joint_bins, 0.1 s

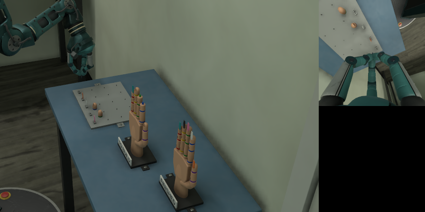R joints -70 8 93 -40 -100 -96, 265 300 118, -1 0 -100, -93 37 1, 0, tips 0 -5 151, 7 4 151, -5 3 151. Torso joints 811. Base. Camera 905 -1133 1088, -19 79 -58, 96 27 5

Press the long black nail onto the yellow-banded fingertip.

140 127 143 128 125 110 105 128 128 128 128 128 128 128 128 128 128 128 128 128
